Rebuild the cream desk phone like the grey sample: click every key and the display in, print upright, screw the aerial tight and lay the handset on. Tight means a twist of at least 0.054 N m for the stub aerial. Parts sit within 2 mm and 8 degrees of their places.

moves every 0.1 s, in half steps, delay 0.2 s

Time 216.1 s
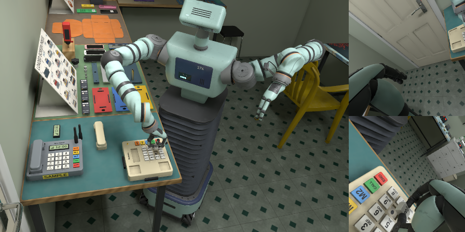C538 R507719475488598484595516525007t516525591i515551592m506538553e453652532 L601654471500600500556500583081t513510603i518411604m503410605e664620544

R499500503
Rt499509497i502490494
hold
hold
R499502503
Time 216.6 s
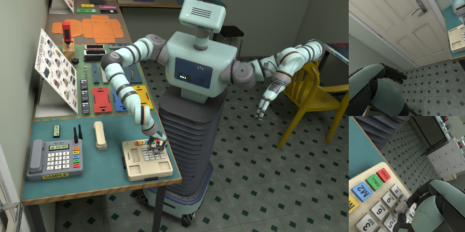C538 R507721475488598483595516525007t515525591i515551592m506538553e453653532 L601654471500600500556500583081t513510603i518411604m503410605e664620544

R501506502
R501506502
R499504503
R501500502
R504498500499500498500
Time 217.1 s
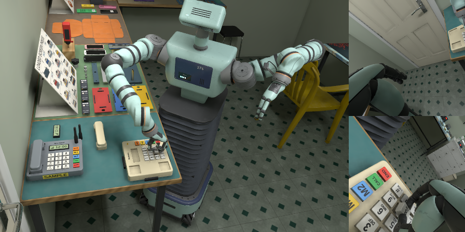C538 R507722474488598483595516525007t515525591i515551592m506538553e453654532 L601654471500600500556500583081t513510603i518411604m503410605e664620544

R503498501497502493500
R497498503495502487500
R496498506493502483500
R495500504493502483500
R497498503
